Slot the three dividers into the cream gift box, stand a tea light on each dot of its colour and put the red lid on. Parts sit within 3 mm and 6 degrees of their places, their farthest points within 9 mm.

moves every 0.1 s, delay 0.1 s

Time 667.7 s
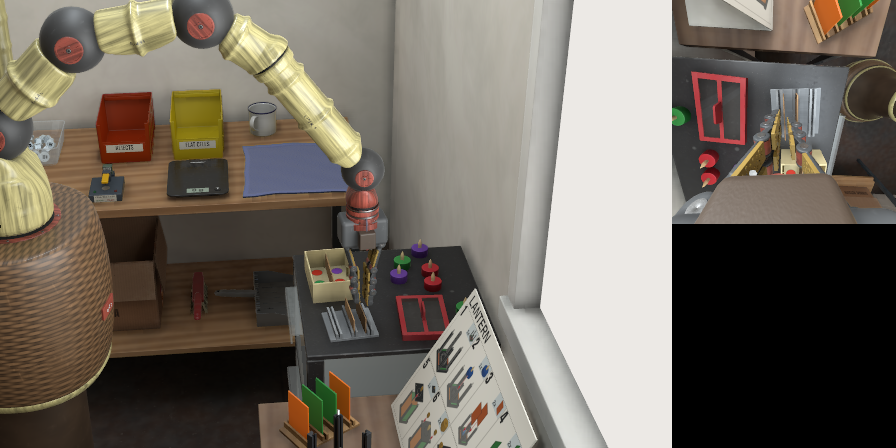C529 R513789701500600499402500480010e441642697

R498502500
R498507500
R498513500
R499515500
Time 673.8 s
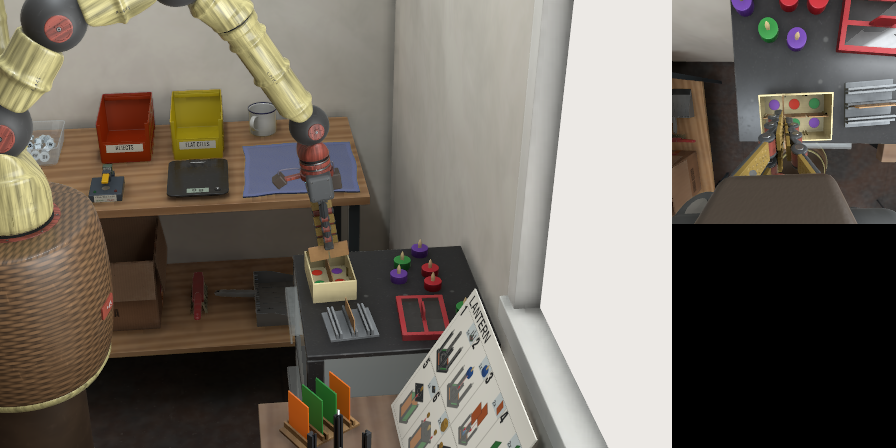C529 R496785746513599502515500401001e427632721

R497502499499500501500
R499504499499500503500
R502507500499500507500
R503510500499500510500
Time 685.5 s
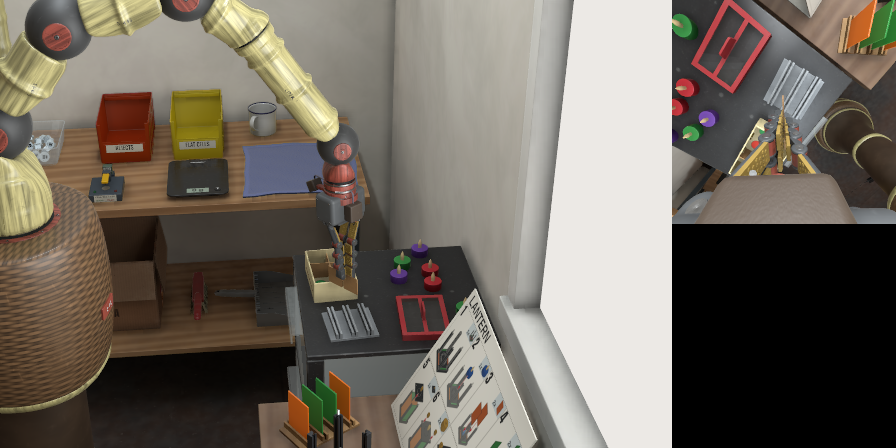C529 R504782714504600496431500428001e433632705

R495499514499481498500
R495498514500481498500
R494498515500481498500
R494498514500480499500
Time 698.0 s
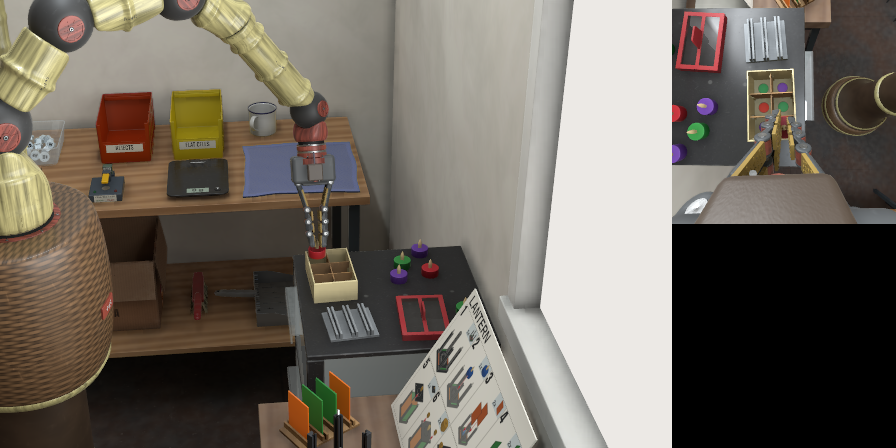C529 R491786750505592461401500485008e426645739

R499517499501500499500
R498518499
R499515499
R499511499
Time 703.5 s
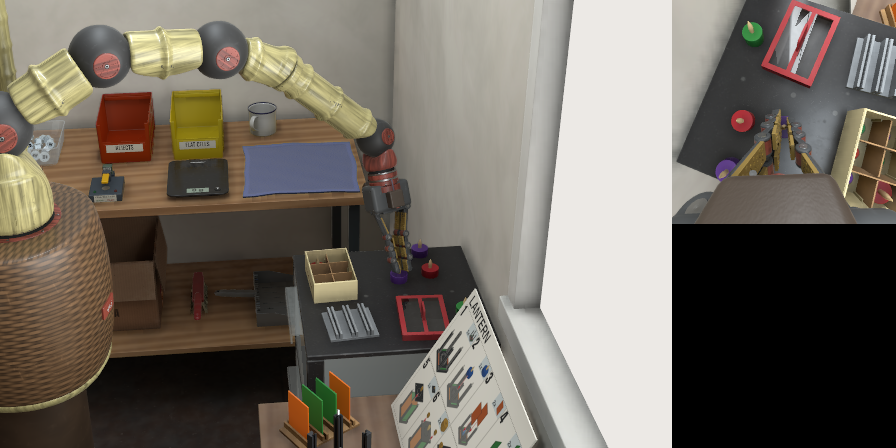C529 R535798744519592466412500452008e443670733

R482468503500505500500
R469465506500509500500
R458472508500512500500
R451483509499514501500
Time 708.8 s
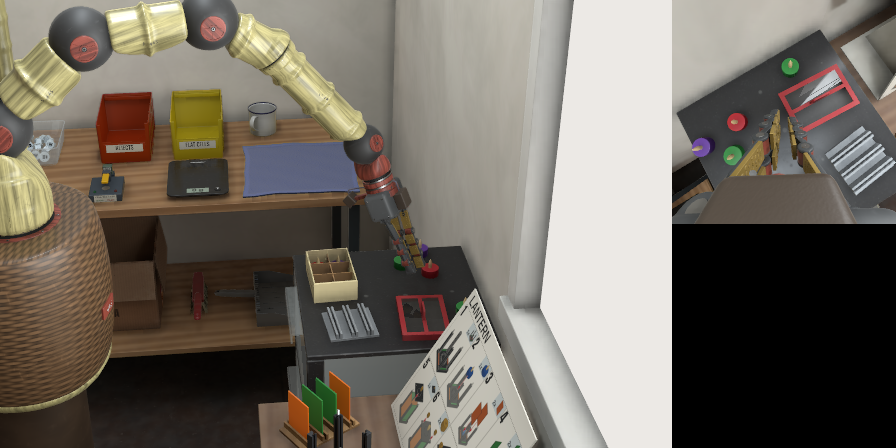C529 R542788727537592487467500406013e442651716

R525499484500480500500
R525499484500480499500
R525498484500480499500
R524499483500480499500
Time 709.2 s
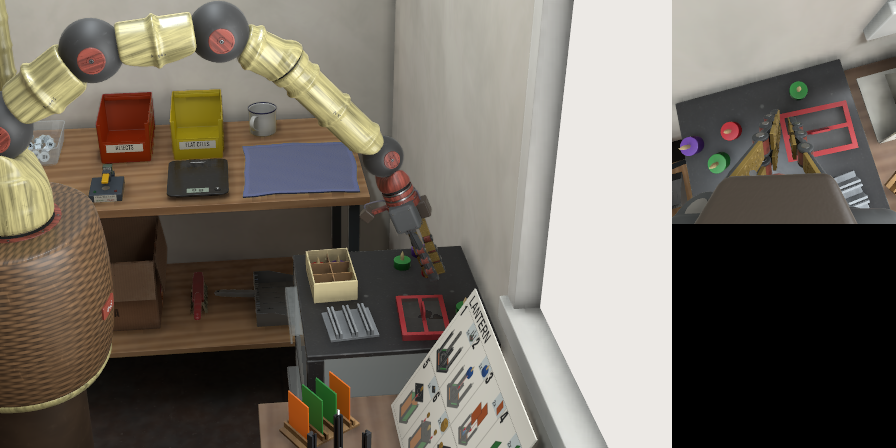C529 R553789720539592497494500400012e447655708

R524499484500480499500
R523500484500480499500
R522499486500482499500
R518498488501484499500
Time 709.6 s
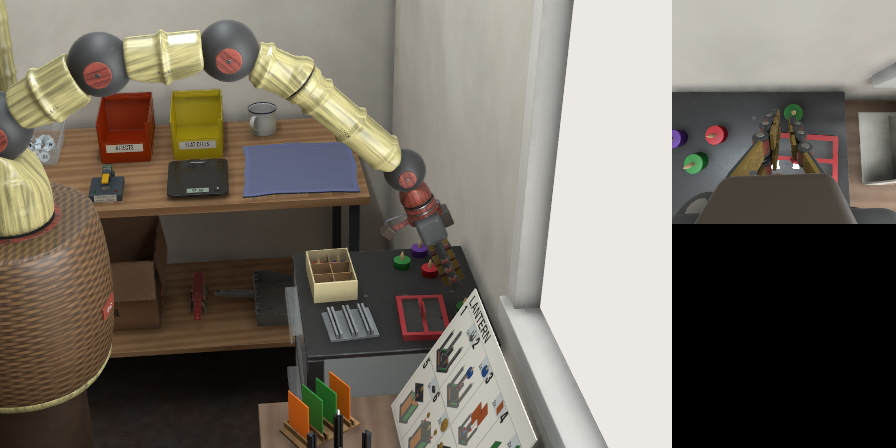C529 R563790714538592507520500402013e452662701

R513498491501488500500
R508498494500492500500
R503498496500495499500
R500498498500498499500
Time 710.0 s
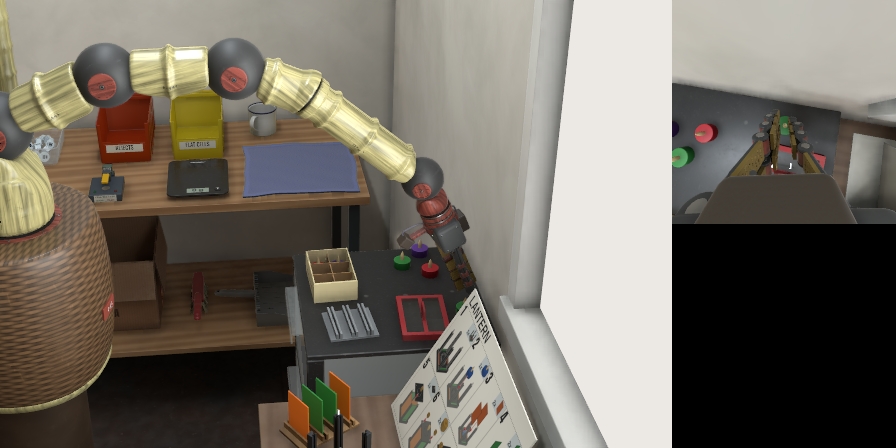C529 R567790711537592513532500405012e453667697

hold
hold
hold
R498503500
R498509500
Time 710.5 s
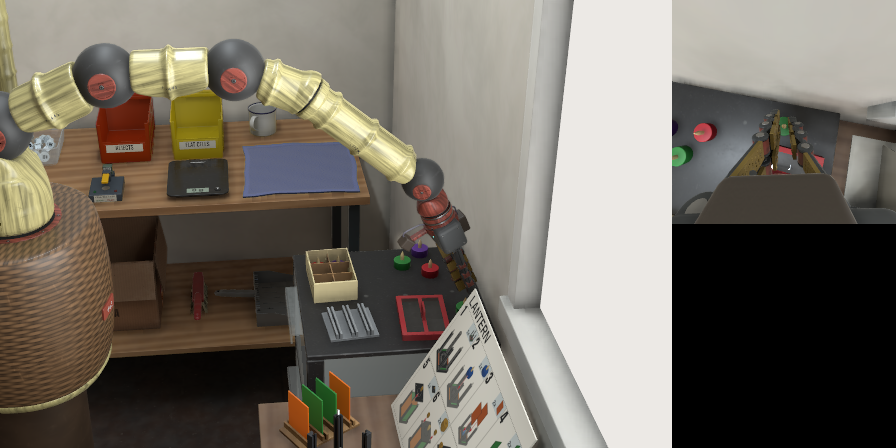C529 R568790711537592513533500405013e453667697

R498515500
R498517499
R498513499
R498508499
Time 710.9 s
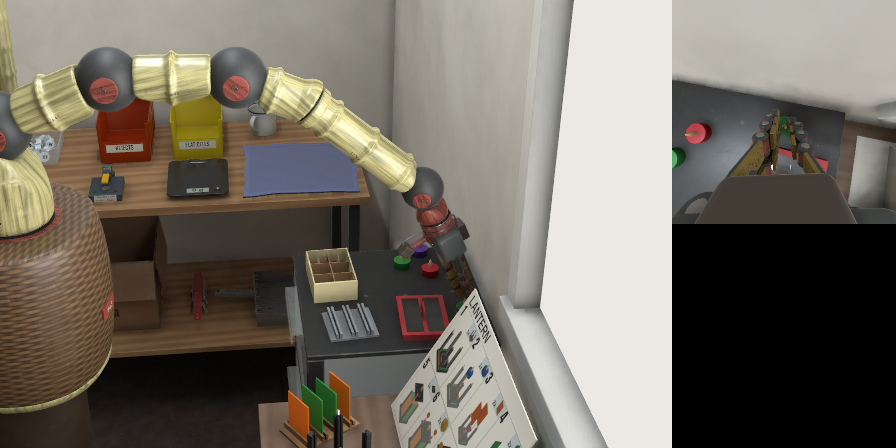C529 R567796711537592513533500405012e454672697

hold
hold
hold
hold
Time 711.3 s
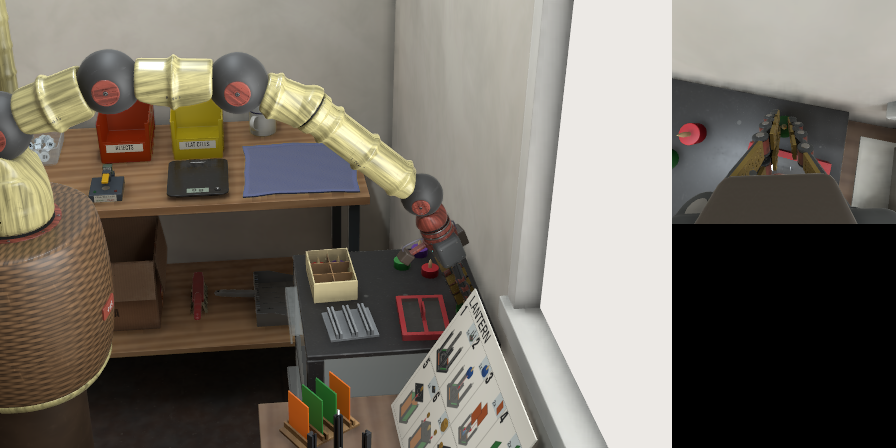C529 R567798711537592513533500405013e455673697

R499498499500500500496
hold
hold
hold
hold
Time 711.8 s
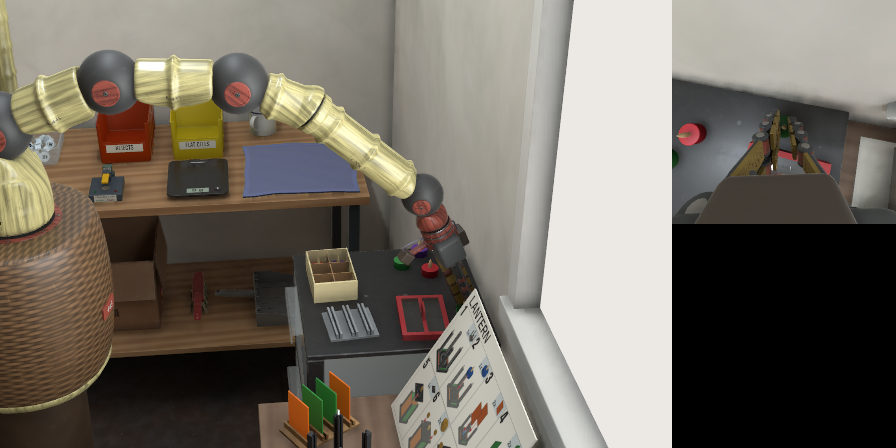C529 R568798711537592513533500405011e455673697

hold
R498497499
R497489500
R495480501500498500500
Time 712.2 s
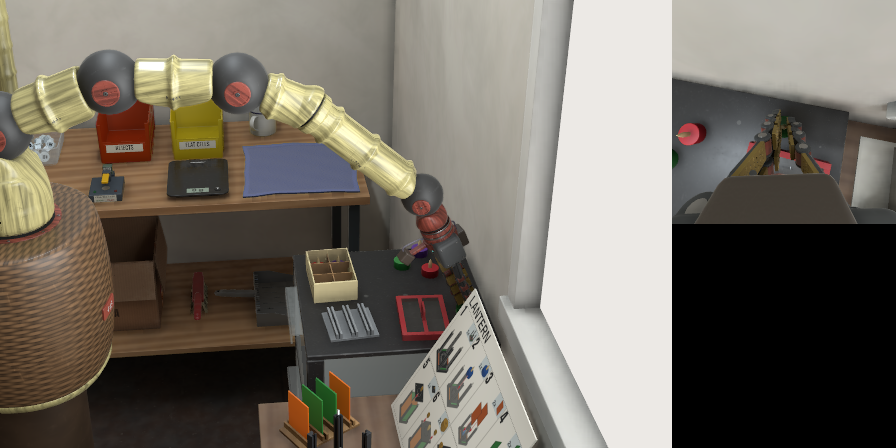C529 R567798711537592513533500405008e454672697

R486467504500493500500
R474463507500488500500
R466469510500483500500
R462482512500480500500
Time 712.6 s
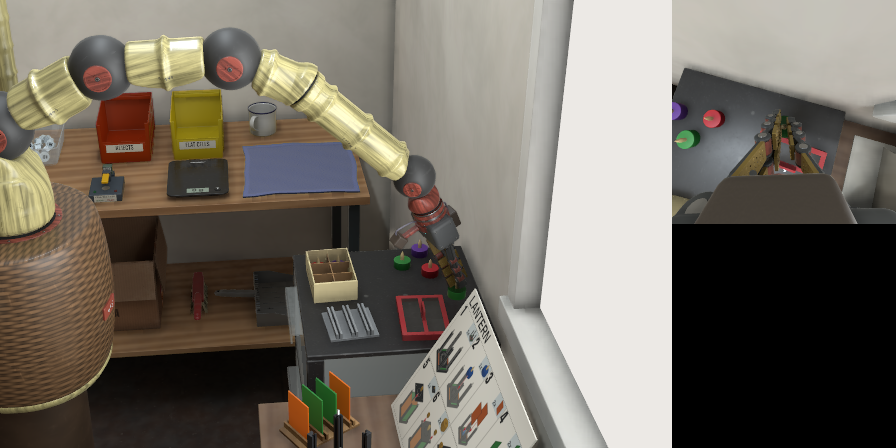C529 R559785714535592517546499411008e450657697

R460494514500479501500
R461498514501479501500
R460499514501479501500
R460499513500478500500
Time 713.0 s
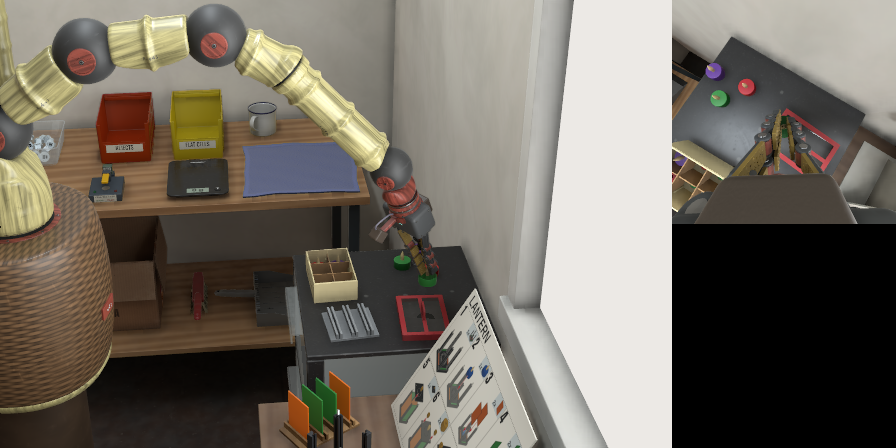C529 R544784720529592527569500428008e445649697

R459498513500478500500
R459498513500479500500
R460499513501479501500
R460499513500479501500
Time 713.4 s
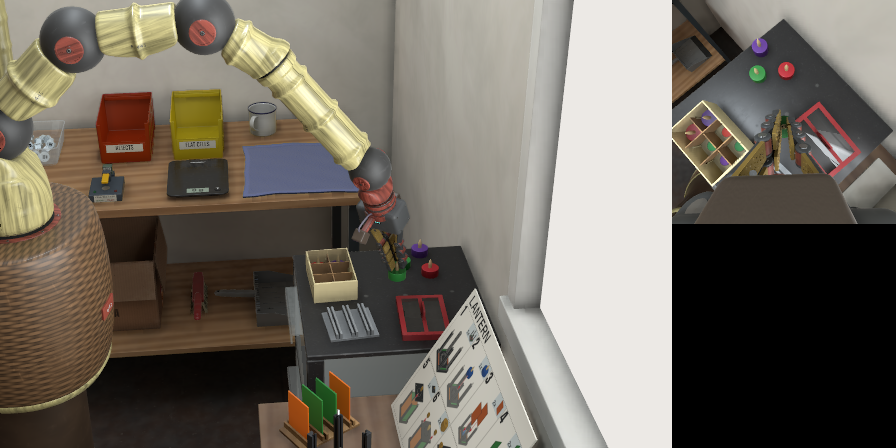C529 R528784726520592534587499451008e440644697

R460499513500479501500
R459498513500479500500
R460498512501479500500
R460498512500479501500
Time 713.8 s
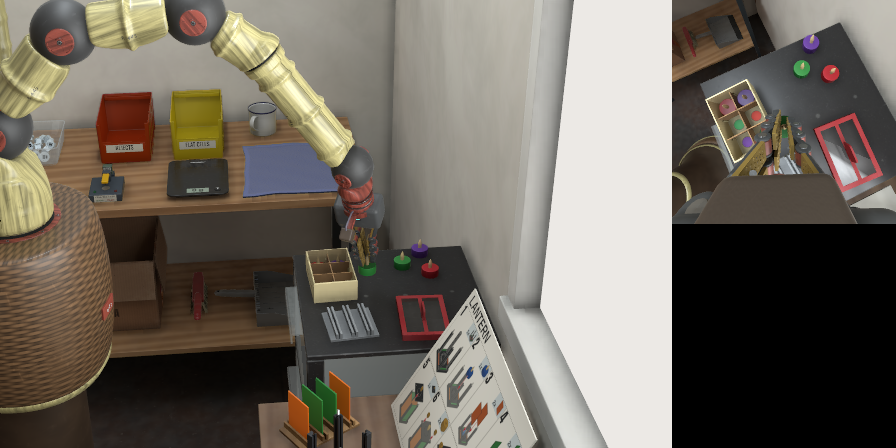C529 R513784732509592538597499478008e436640699

R461499513500479501500
R461499513500480500500
R466499510500482500500
R471498508500485501500
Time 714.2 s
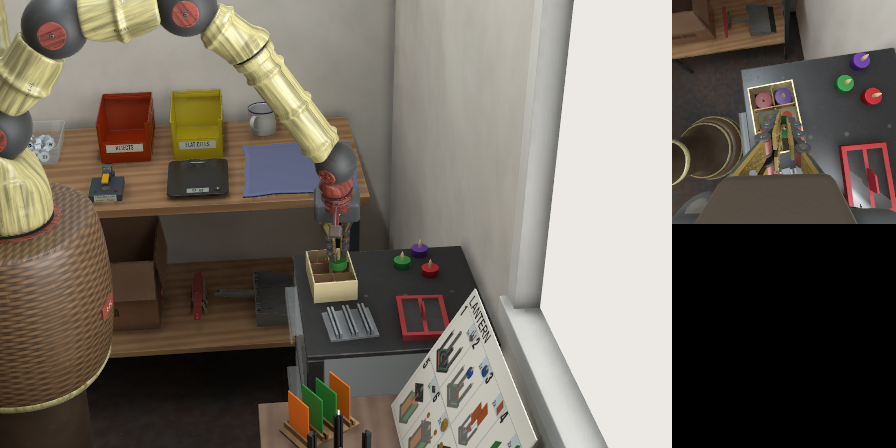C529 R498784737499592539600499505008e433638702

R480498506500490501500
R487499503501494500500
R494498500501497500500
R497498499
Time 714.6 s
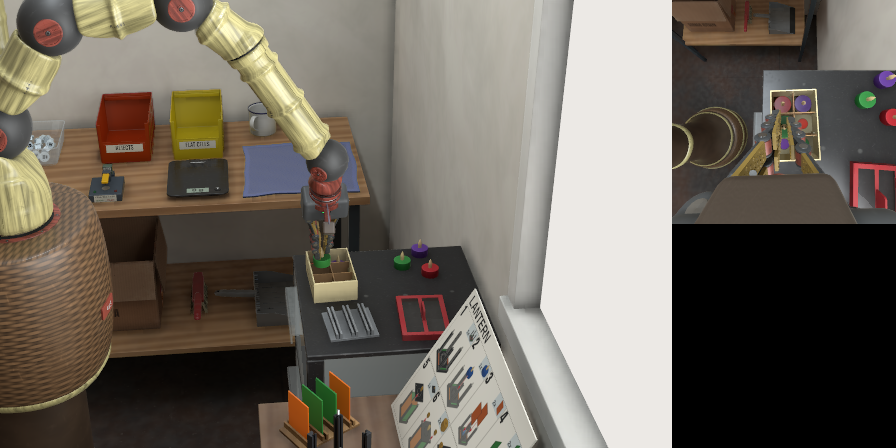C529 R492784739494592539599500515008e432637703

hold
hold
hold
R498499501
R498501502500501500500
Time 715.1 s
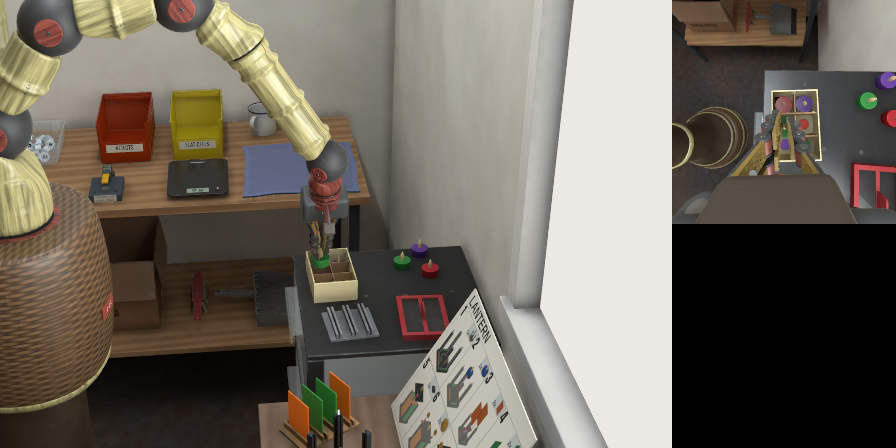C529 R492784739494592539599500516008e432637703

R498505502
R498509501
R499514500
R499517499
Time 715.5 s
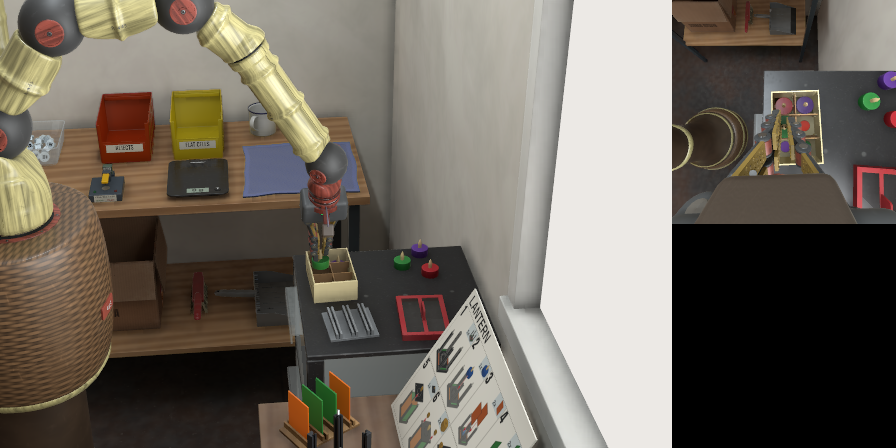C529 R492787740494592539599500515008e433640704

R499518499
R498516499
R498512499
R499506499
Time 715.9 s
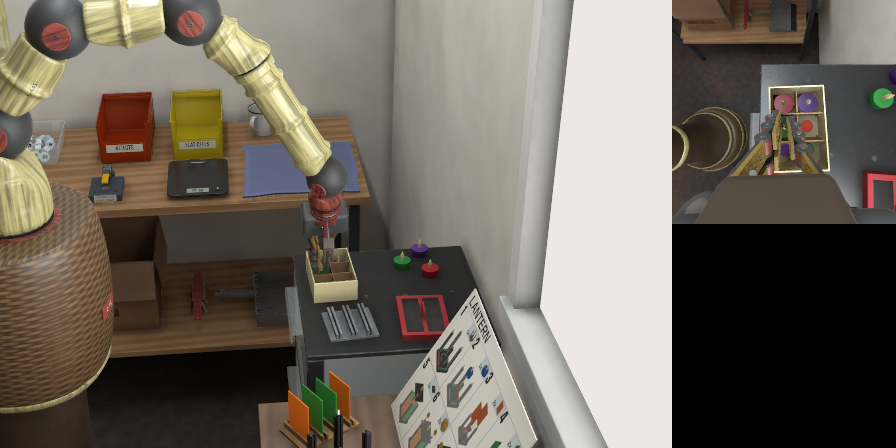C529 R492795740494592539599500515008e436645704

R499502499
hold
hold
R499499499500500500505
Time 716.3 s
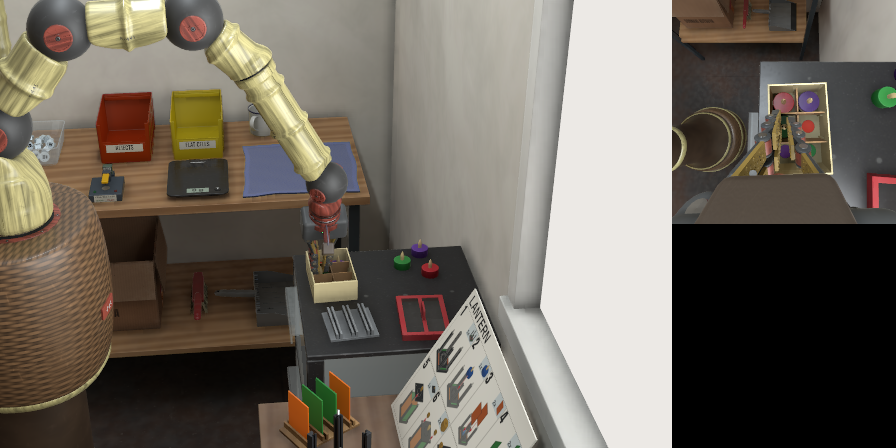C529 R492796740494592539599500515008e436646704

hold
hold
hold
Re510497502
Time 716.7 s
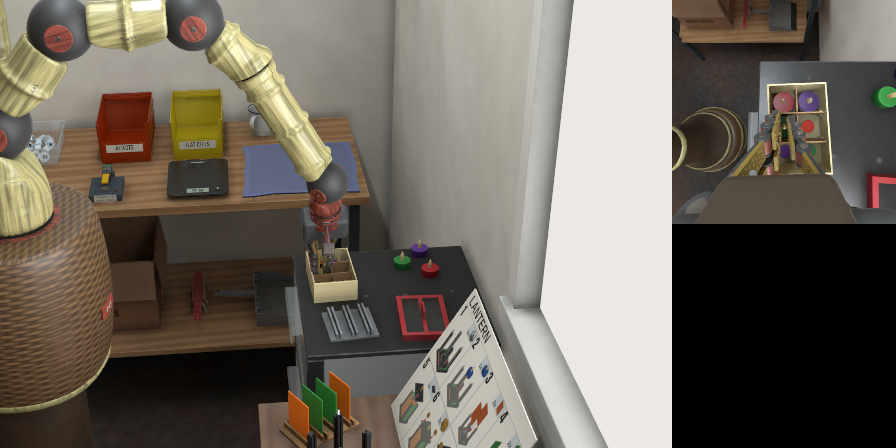C529 R492796740494592539599500515013e436646704

hold
R498496499
R498489499
R499481499
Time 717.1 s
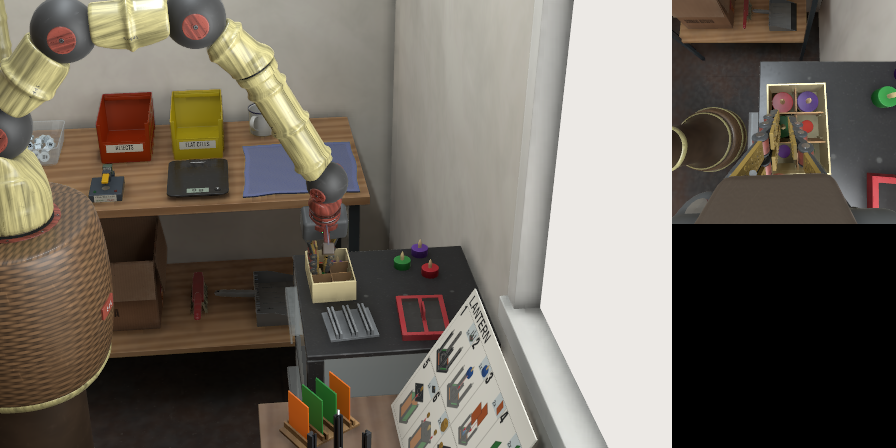C529 R492795740494592539599500515013e436644704

R499475499
R505476503500503500500
R516482510500508500500
R529490517500514500500
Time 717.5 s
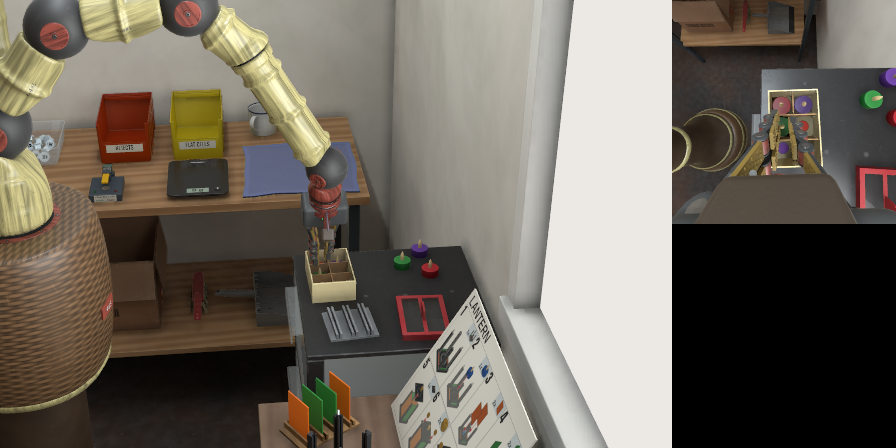C529 R495787741496592539600500510013e434639704

R537498522500517500500
R541501524500519500500
R542501524500519500500
R541500524501519500500
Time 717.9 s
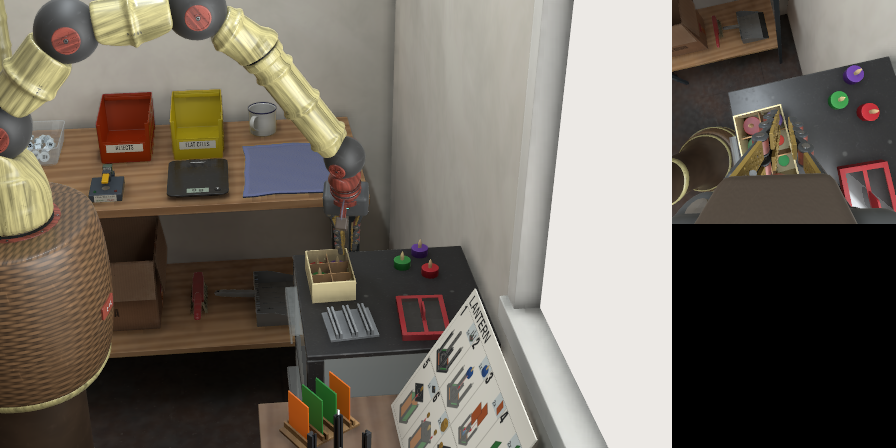C529 R511787751505592538599501485013e438644710

R541500523501520499500
R541501523500520499500
R541501524500520499500
R541501524500519499500
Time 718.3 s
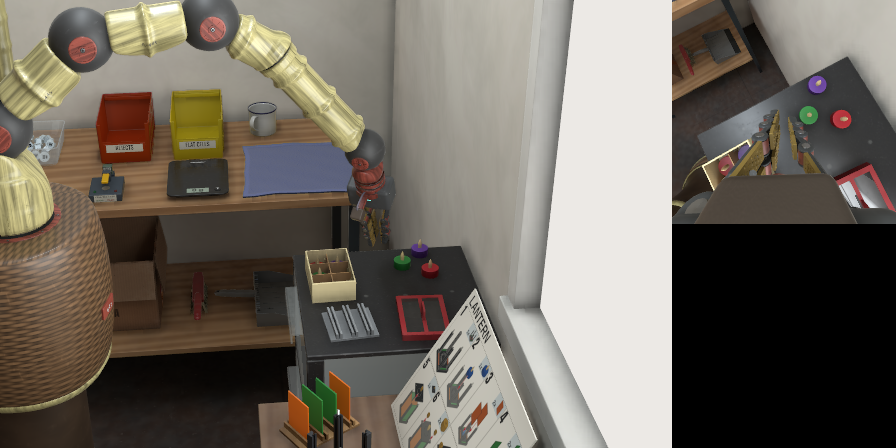C529 R529788760515592535591501459013e443652716

R540501523501519499500
R537500520501518499500
R530500517500515499500
R522499512500511499500
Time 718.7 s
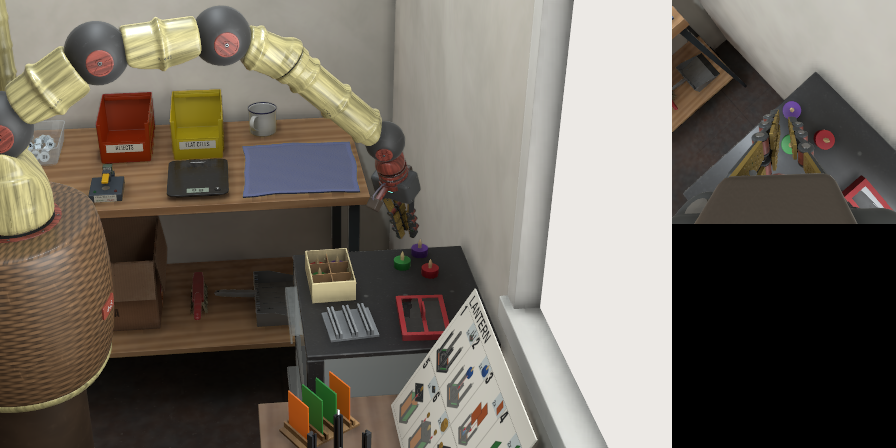C529 R544790769523592531579501439013e447661722

R514499507500507499500
R507498503500504499500
hold
hold
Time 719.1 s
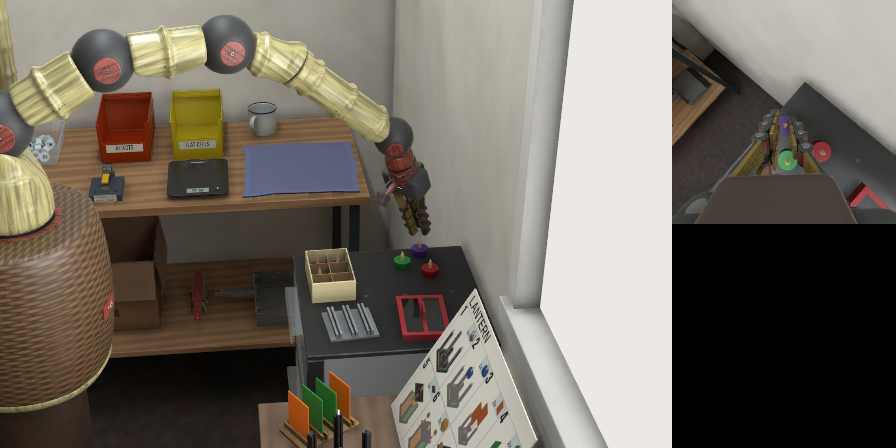C529 R548790771525592529575500434013e448665724

hold
hold
R499503499
R499509500
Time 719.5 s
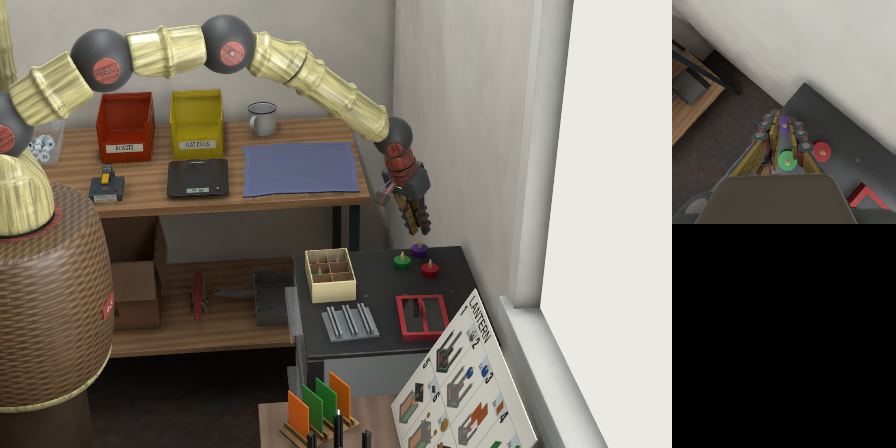C529 R548790771526592529575500434013e448665724

R499515499
R499517499
R498514499
R498508499
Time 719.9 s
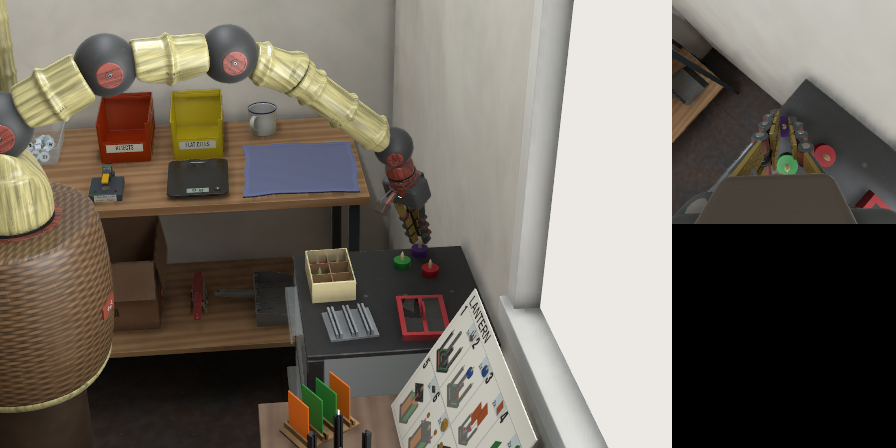C529 R549797771525592529575500434013e449671724

hold
R498499499
hold
hold
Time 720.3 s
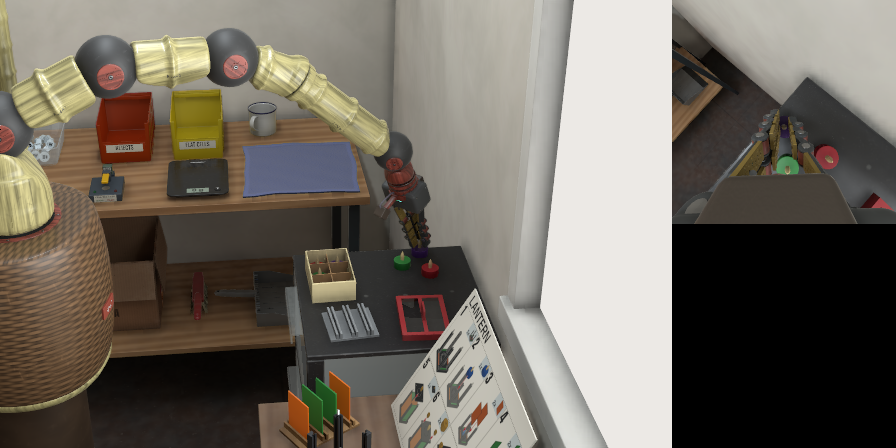C529 R549798771526592529575500434013e449671724

R498499499501500500495
hold
hold
hold
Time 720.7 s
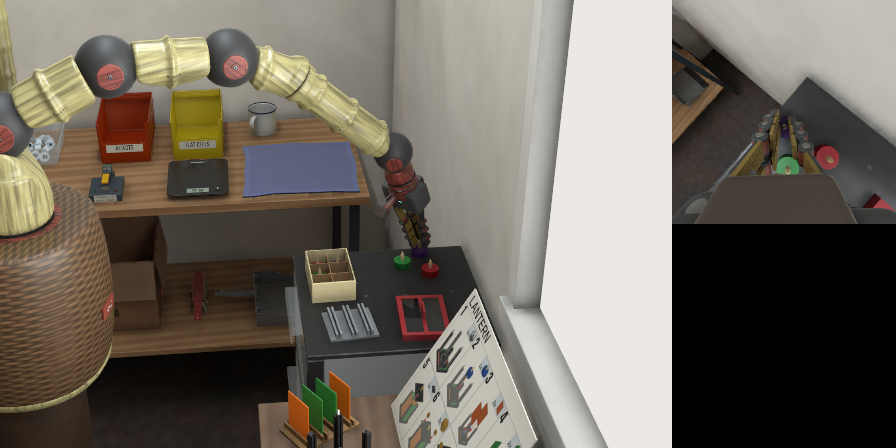C529 R549798771526592530575501434010e449671724

hold
hold
R498496499
R498490498
R495480496500498499500
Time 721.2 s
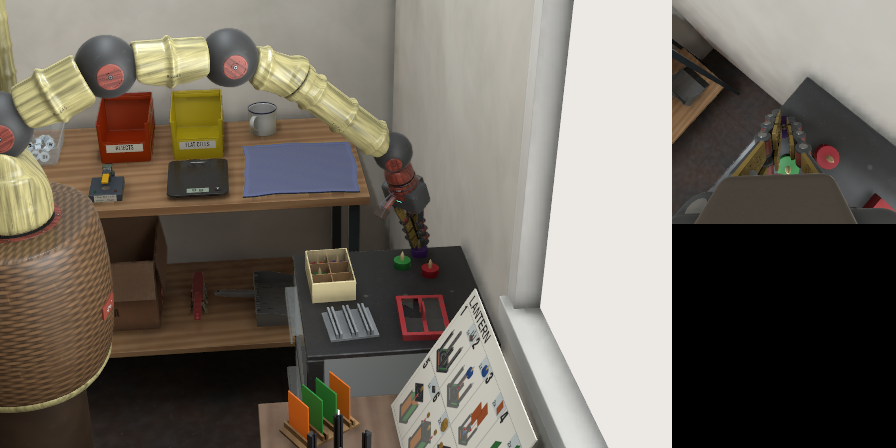C529 R548798771525592530575501434008e449670724

R486467489500494499500
R475463481500490500500
R465469472500485500500
R459482467500482500500
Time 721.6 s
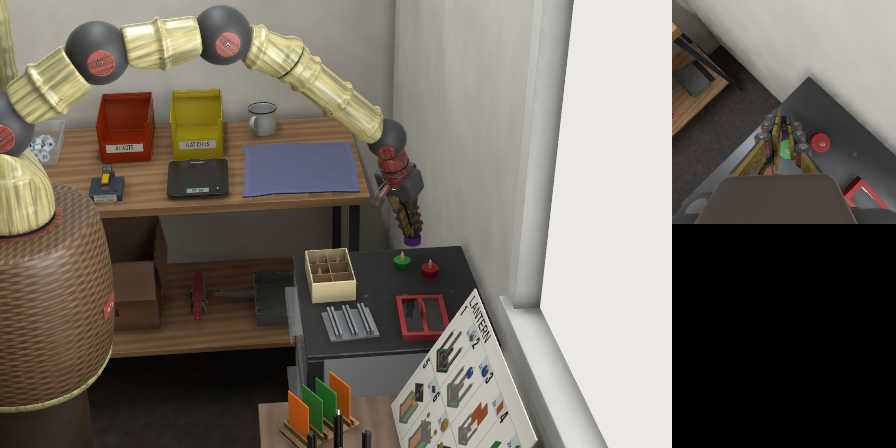C529 R540786765523592532582500443008e444655719

R457492465500480501500
R458497466500480501500
R457499466500480501500
R456499466500480501500
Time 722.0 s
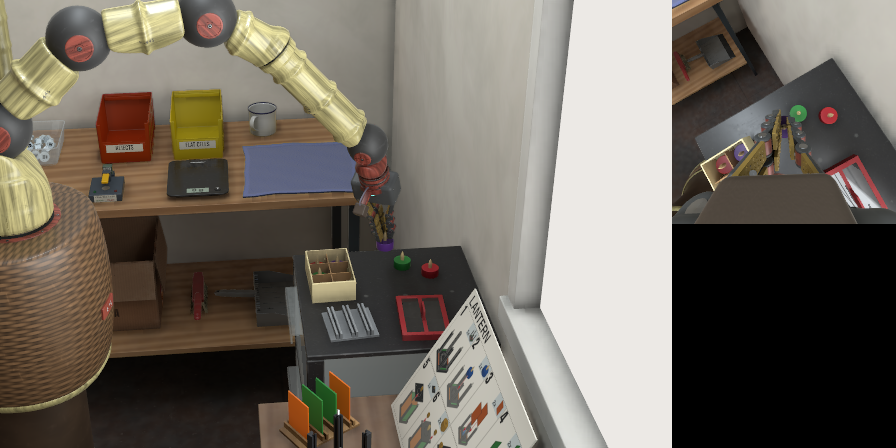C529 R523784752513592538595500467008e440646710

R456498465500480500500
R456498465499480500500
R457499465499480500500
R460499468500481501500
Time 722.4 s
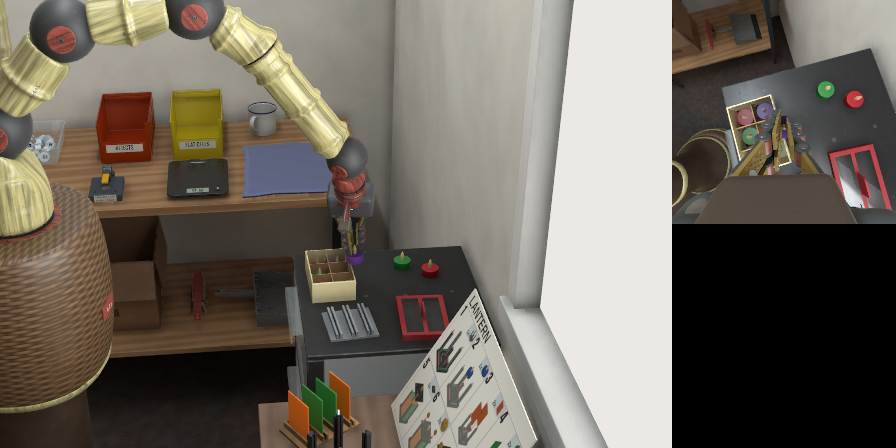C529 R506784739503592539600499494008e435639702

R465500472500484501500
R472499478500487501500
R481499485499491501500
R488498491499495501500
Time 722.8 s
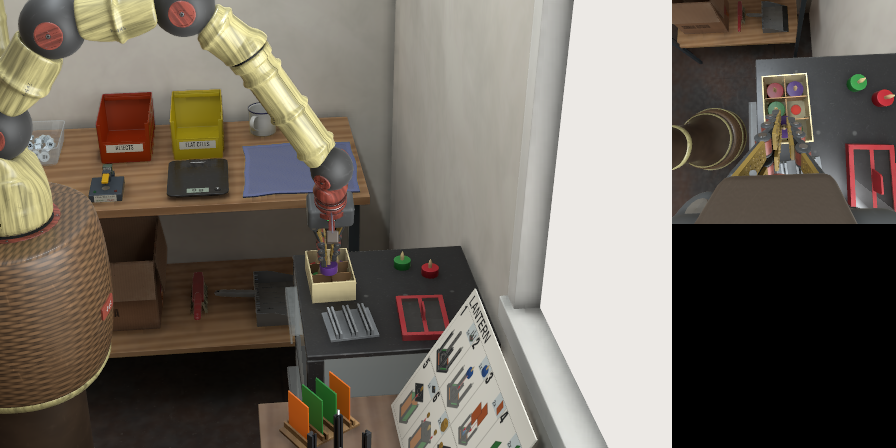C529 R495784730495592540599500512008e433637697

R494498495
R497499497500499500500
hold
hold
